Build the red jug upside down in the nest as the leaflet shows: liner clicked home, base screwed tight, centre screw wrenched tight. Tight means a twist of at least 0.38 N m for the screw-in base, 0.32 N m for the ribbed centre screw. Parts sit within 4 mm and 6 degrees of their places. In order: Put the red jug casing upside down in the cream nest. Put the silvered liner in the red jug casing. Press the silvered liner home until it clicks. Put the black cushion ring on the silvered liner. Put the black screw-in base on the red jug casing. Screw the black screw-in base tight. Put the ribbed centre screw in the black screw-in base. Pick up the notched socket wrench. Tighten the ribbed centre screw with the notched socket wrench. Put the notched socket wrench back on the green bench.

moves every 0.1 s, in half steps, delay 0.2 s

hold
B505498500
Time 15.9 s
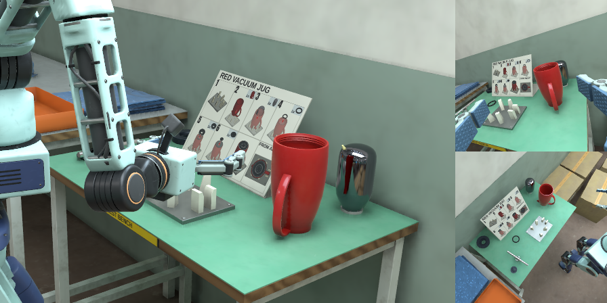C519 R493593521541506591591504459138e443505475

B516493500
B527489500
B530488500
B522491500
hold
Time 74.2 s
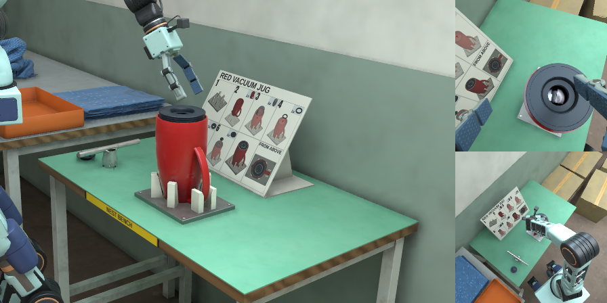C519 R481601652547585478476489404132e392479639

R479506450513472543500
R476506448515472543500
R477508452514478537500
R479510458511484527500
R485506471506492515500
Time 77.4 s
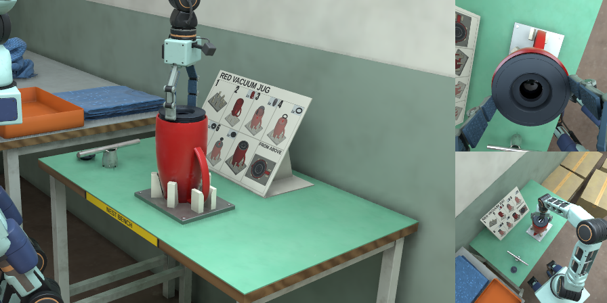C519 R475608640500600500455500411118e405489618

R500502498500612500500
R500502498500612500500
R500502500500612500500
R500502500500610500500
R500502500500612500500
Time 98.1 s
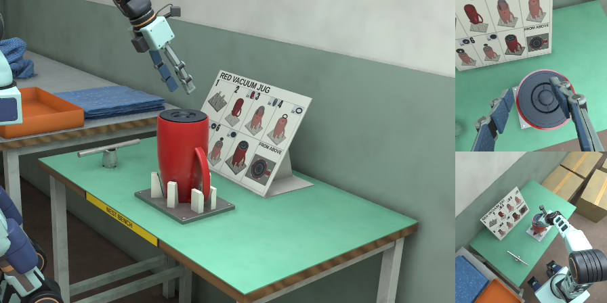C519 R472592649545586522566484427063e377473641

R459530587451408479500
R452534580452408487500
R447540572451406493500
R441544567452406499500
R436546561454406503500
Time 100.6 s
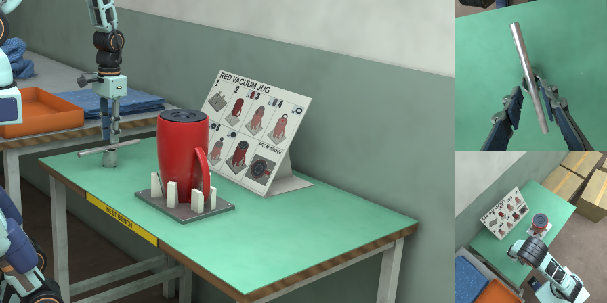C519 R418647700500600500430500571032e399493677

R502516500
R500504500
hold
R500502500500500500490
R500502500500500500490
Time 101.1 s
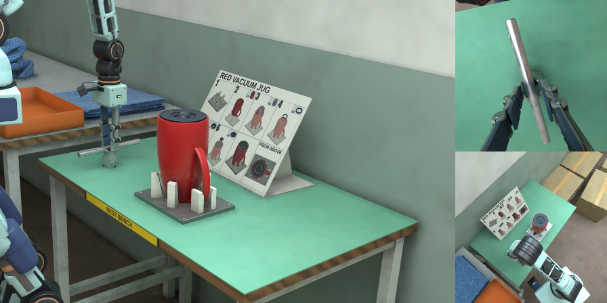C519 R418652701500600500430500571032e402498681

R500502500500500500490
R500502500500500500475
hold
hold
hold
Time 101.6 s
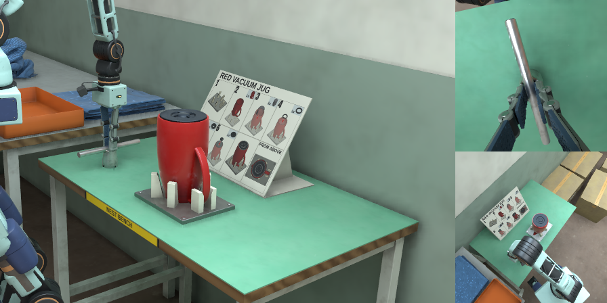C519 R418652701500600500430500571016e402498681

hold
hold
hold
R500472500
R502442498500496500500
R507416491500488500500
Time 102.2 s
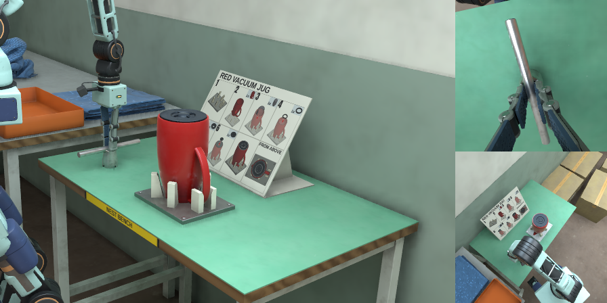C519 R418652700500600500430500571016e402498681

R514400484500480500500
R524398477500472500500
R529406471500466500500
R534416464500462500500
R538420460500462500500
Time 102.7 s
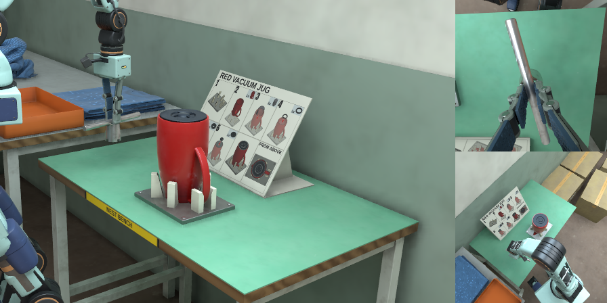C519 R422628696500600500418500558016e393484665

R544424457500462500500
R547430453500462500500
R549434448500462500500
R550438444500462498500
R554442444500462498500
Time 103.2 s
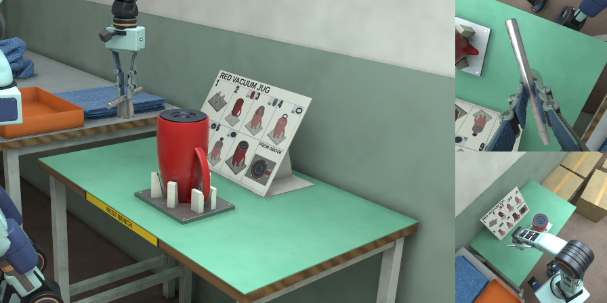C519 R433607685499600500403499524016e384476648

R556446444498462498500
R556450442498462500500
R558452439498462500500
R559456435500462498500
R559462435500464498500
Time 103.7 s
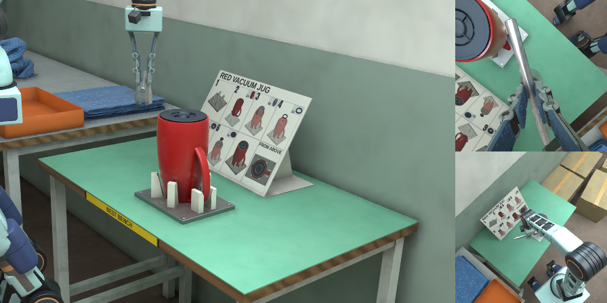C519 R448592669499600500401499487016e381474641

R561466435498462498500
R563470435498462498500
R567478430500466500500
R567490428500472500500
R552510442500482498500
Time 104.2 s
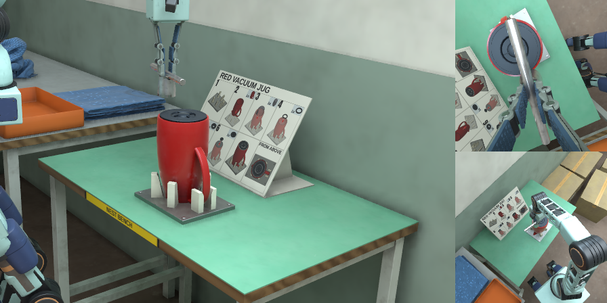C519 R466583651500600500412500453016e387476635

R532524464
R514516484498498498500
hold
hold
hold
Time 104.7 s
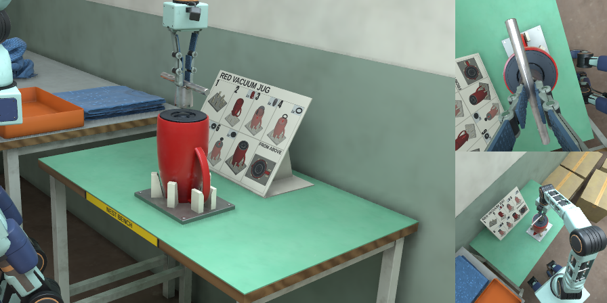C519 R476587640499600500418499443016e396481630

R498508502
R496520504
R496524502
R498520500
R500516500
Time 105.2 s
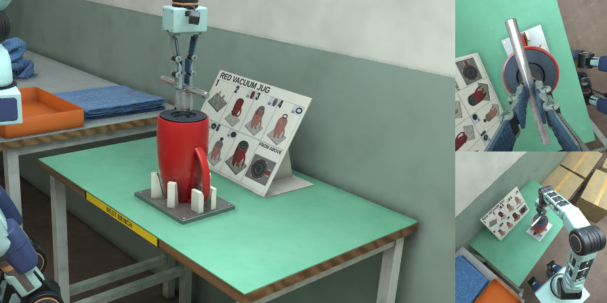C519 R475590641500600500418500443016e397481630

R500512502
hold
R498500500
hold
hold
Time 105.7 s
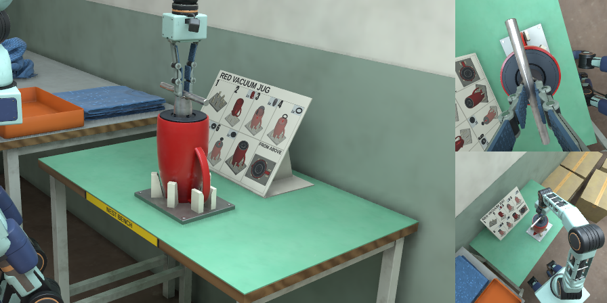C519 R475593641500600500418499443016e399482630

R500500500500526500500
R500500500500554500500
R500500500500580500500
R498500500500600500500
R500500500500606500500
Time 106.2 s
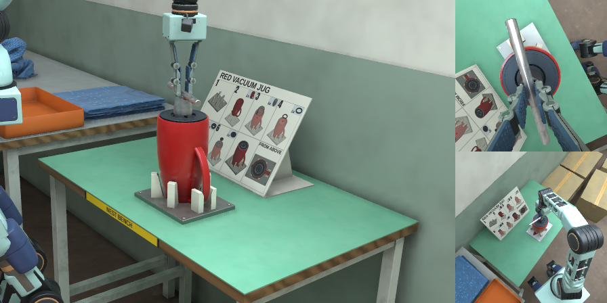C519 R475593641500600500405500469016e399482631

R498500500500608500500
R498500500500608500500
R498500500500610500500
R498500500500608500500
R498500500500610502500
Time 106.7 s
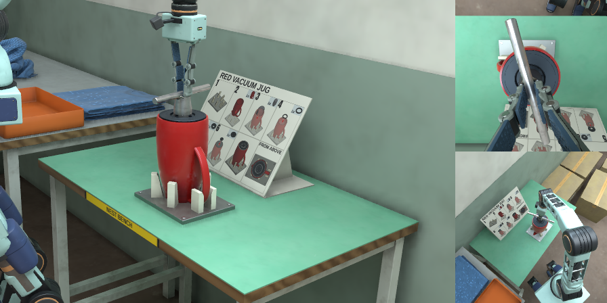C519 R475594641500600500424500565016e398482637

R498500500500610502500
R500500500502608502500
R500500500502608500500
R498500500500608500500
R498500502500610500500
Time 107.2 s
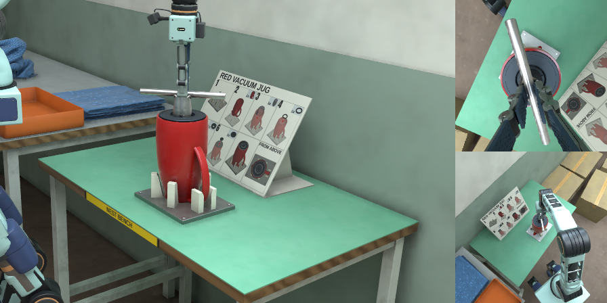C519 R475594640500600500518500598016e398482642

R500500500502610500500
R500500500502608500500
R500498502500608500500
R498498502500610500500
R498498500502610500500
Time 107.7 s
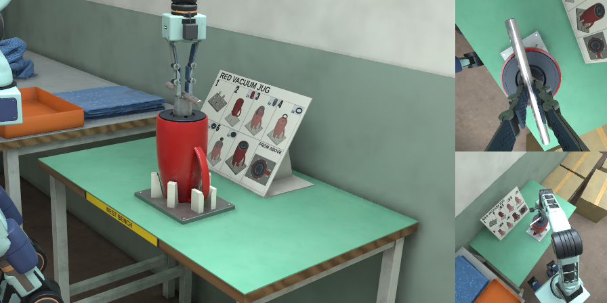C519 R475594640500600500594500534016e398483648

R500498500502608500500
R500498502502608500500
R500498502502608500500
R500498500502608500500
R500498500500610500500
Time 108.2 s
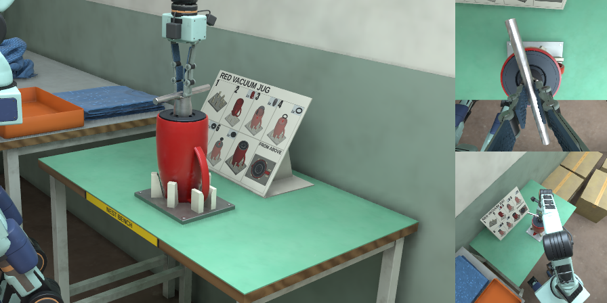C519 R475594640500600500576500435016e398484655

R500498502500606500500
R500498502500588498500
R500498500500562498500e501512528
R500494500500520500500e503510524
R500490500500484500500
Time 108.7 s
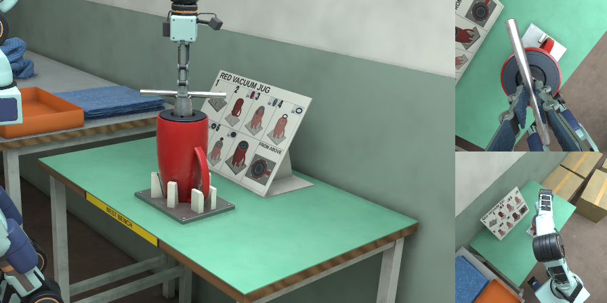C519 R475594641500600500493500400016e399487663

R500482498500480500500
R498478498500488500500
R500484500500474500500
R500492500500448500500
R500496500500420500500
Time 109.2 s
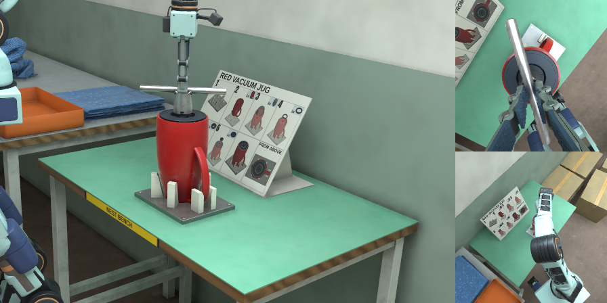C519 R475591641500600500501500400016e398487665

R500496500500400500500
R500496500500392500500
R500496500500392500500
R500496500500392500500
R498496500500390500500
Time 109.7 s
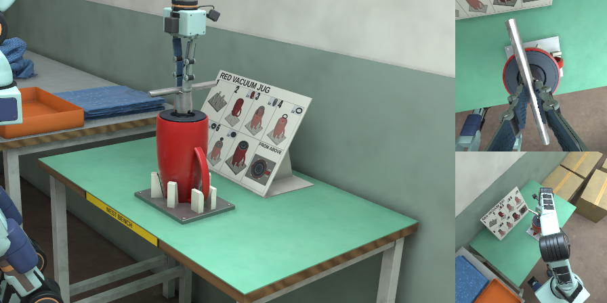C519 R475591641500600500577500436016e397484658

R498498500500388500500
R500496500500390500500
R500496500500392500500
R500496500500390500500
R500498500500390500500
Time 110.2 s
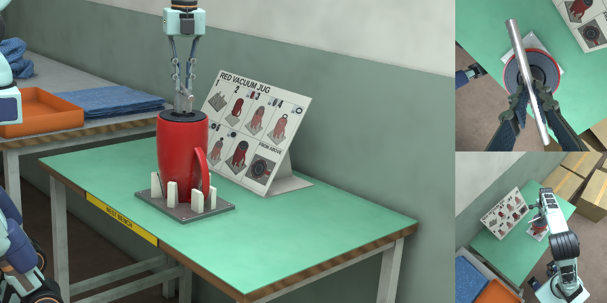C519 R475591641500600500594500535016e397482651

R500496500500390500500
R498496500498390500500
R498496500498390500500
R500498500500390502500
R500498498500390502500
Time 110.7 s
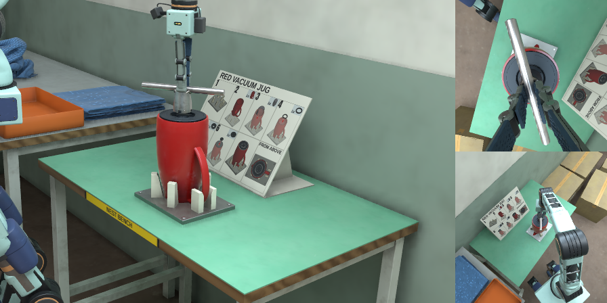C519 R475591641500600500515500599016e397481645

R500498500500390500500
R500496500500390498500
R500496500500390500500
R498496500500394500500
R500496500500412500500
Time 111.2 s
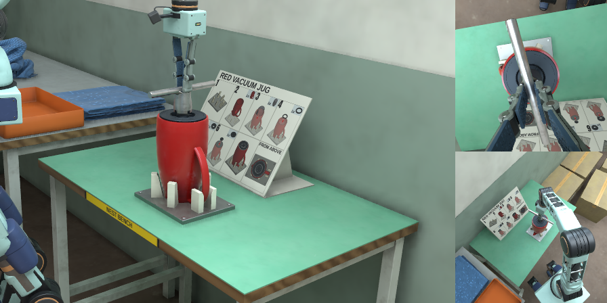C519 R475591641500600500421500561016e397481639

R500496500500434500500
R500498500500464500500
hold
hold
R498496500500500498500
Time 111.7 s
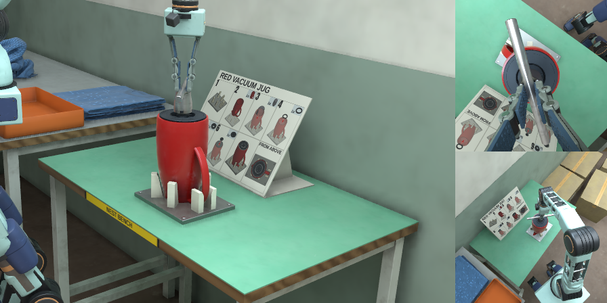C519 R475591641500600500400499503016e397481636

hold
hold
R500504500498494502500
R502512500498488502500
R502514500500492500500
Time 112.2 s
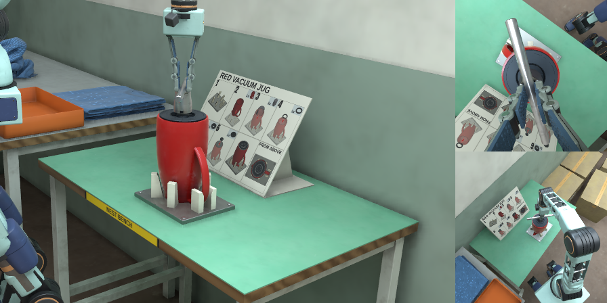C519 R475591641500600500400500503016e397481636

R500510500
R498504500
R498500500500504500500
R498498500500524500500
R498498500500552500500
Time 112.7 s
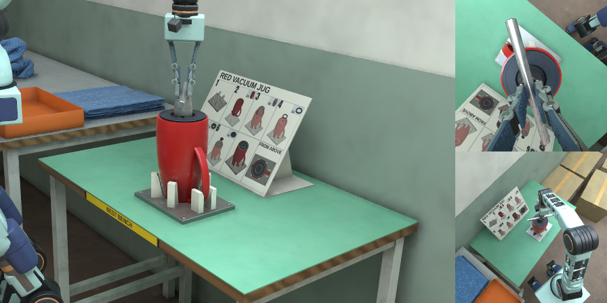C519 R476594641500600500400500498016e399482635

R500500500500578500500
R500500500500598500500
R500500500500604500500
R498500500500608500500
R498498500500608500500
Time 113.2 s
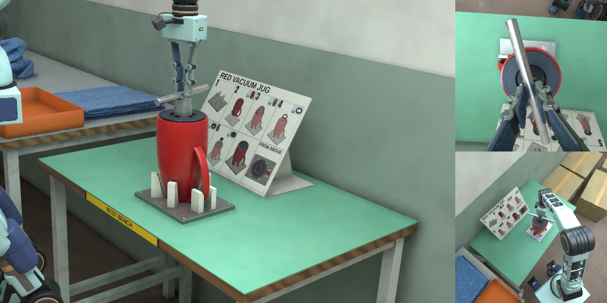C519 R476594641500600500421500561016e399482638

R498498500500606500500
R500500500502606500500
R500498500502606500500
R500498500500608500500
R500498500500608500500
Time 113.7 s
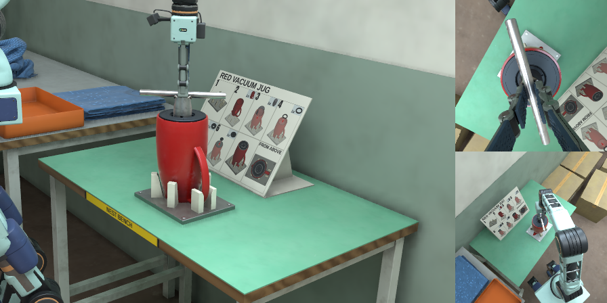C519 R476594640500600500511500599016e398482644

R500498500500606500500
R500498500500608500500
R500498500500608500500
R500498500502608498500
R500498500502608498500
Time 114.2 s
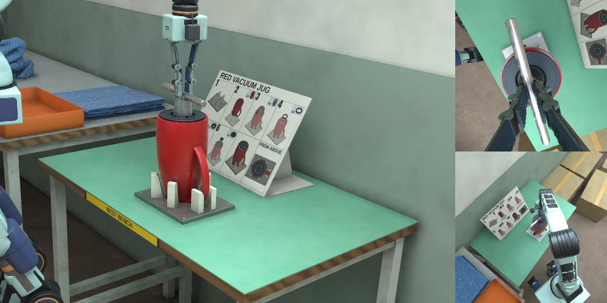C519 R476594640500600500591500541016e399483650

R500498500500604500500
R500498500500592500500
R500498502500578498500
R500498500500562498500
R502498500500550500500
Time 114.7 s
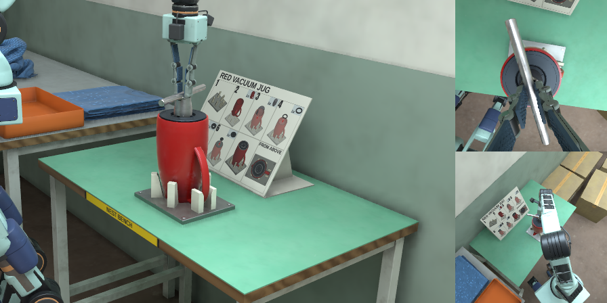C519 R476594640500600500587500450016e399485657

R502498500502538500500
R500498500500528498500
R500498500500516498500
hold
hold
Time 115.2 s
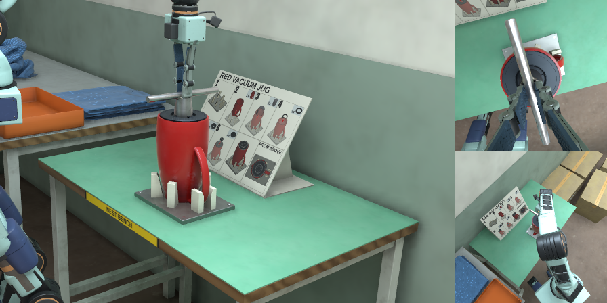C519 R476594640500600500562500422016e399486660

R500498500500514500500
R500498500500522500500
R500498500500516500500
hold
hold
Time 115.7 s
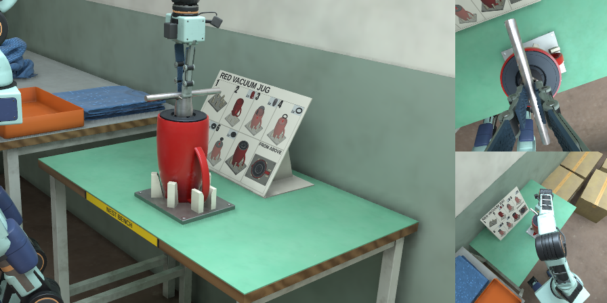C519 R476594640500600500555500417016e399486661

R498498500500492498500
R498498500500478498500
R500498500500476500500
R502498500500480502500
hold
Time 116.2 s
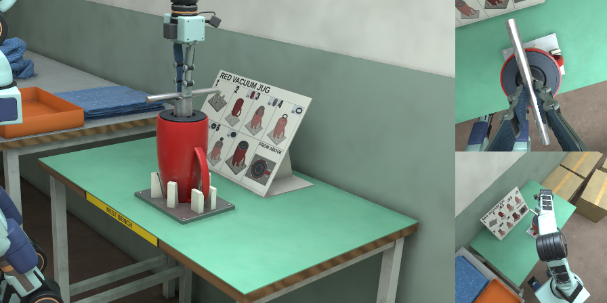C519 R476594640500600500563499422016e399486660

R498494500
R498472500500498498500
R496446502500496498500
R482430518502486500500
R466432536500470500500
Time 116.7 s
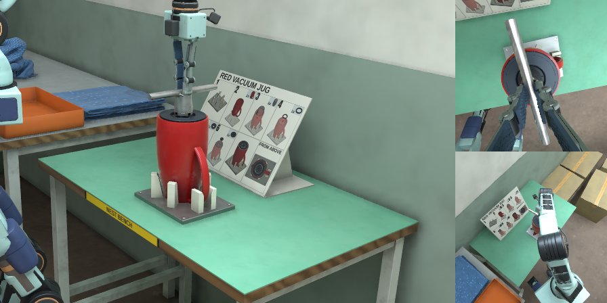C519 R476591640500600499569499427016e398485659

R448456556500444500500
R433486572500424502500
R428510576500414502500
R430526574500410502500
R431538570500408502500
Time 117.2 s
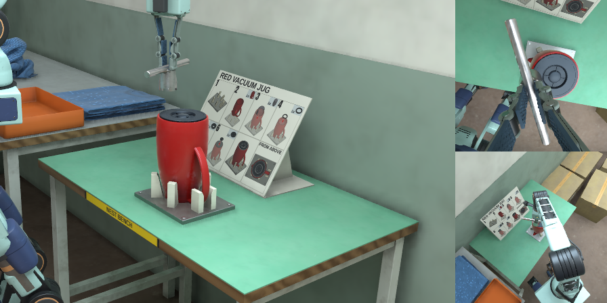C519 R463580654501600500595499468016e383477655

R435544569500408502500
R435550567500408502500
R439554565500408500500
R440558563500408500500
R442560561500410502500
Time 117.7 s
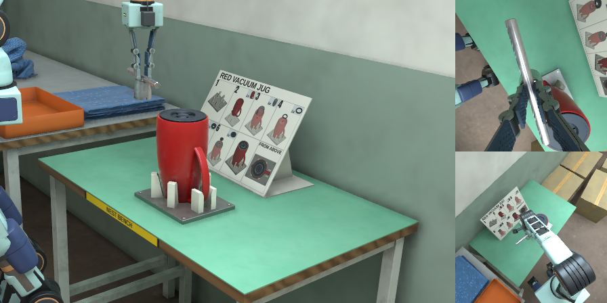C519 R444593673500600499584500554016e374474653

R444566556500408502500
R447572554500408502500
R451576552500408502500
R453580547500408502500
R458584543500408500500
